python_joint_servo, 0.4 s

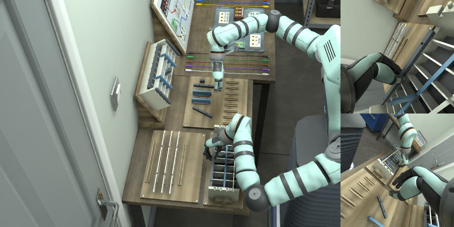R joints 77 66 -50 95 140 -88 -21, 519 -171 172, 0 0 -100, -1 100 0, 14, tips 12 26 104, 18 53 106, 3 53 105. L joints 70 38 -60 111 75 -126 112, 522 93 51, 0 25 -97, -100 3 1, 6, tips 13 -29 105, 17 -48 105, 5 -47 106. Torso joints 182. Base. Camera 462 1104 1523, 13 -63 -76, -99 -14 -6
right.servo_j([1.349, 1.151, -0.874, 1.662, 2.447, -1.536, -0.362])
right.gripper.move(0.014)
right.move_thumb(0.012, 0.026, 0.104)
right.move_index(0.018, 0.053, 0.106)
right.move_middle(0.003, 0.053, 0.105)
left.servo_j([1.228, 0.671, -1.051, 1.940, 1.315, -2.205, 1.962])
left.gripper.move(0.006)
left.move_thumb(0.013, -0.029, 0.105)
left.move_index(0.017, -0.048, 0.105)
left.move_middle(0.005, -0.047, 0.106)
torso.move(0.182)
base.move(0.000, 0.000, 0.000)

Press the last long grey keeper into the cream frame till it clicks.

right.servo_j([1.351, 1.146, -0.875, 1.655, 2.447, -1.539, -0.363])
right.move_thumb(0.012, 0.025, 0.104)
left.servo_j([1.209, 0.665, -1.060, 1.923, 1.271, -2.170, 1.938])
left.gripper.move(0.000)
left.move_thumb(0.020, -0.073, 0.075)
left.move_index(0.016, -0.020, 0.088)
left.move_middle(0.005, -0.030, 0.096)
